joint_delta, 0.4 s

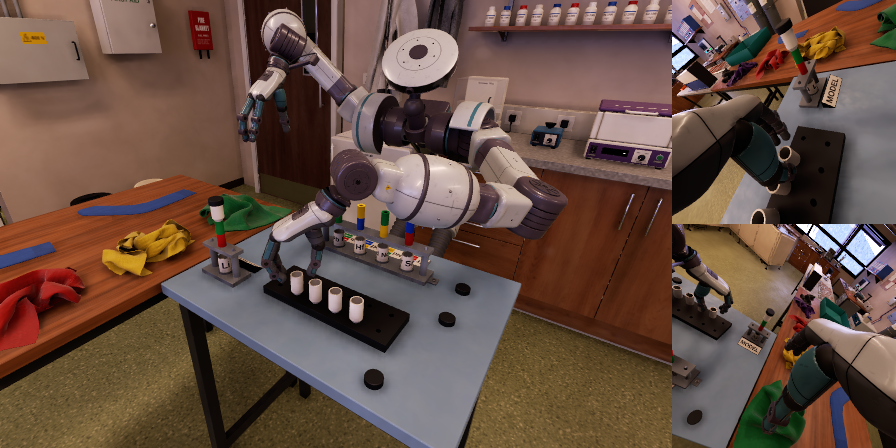R joints 20 134 37 119 102 -57 58, 659 -218 1151, 0 0 -100, 100 0 0, 119, tips 21 -14 152, 30 130 154, 6 130 155. L joints 117 35 -68 83 81 -69 0, 898 88 931, -1 0 -100, -71 71 1, 43, tips 21 -26 153, 33 -90 155, 9 -90 155. Torso joints 285. Camera 1387 544 1374, -73 -52 -45, -59 81 1

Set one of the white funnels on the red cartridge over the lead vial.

R499500500500500500500500 L483503498506486517500501t500500500i500499500m500500500
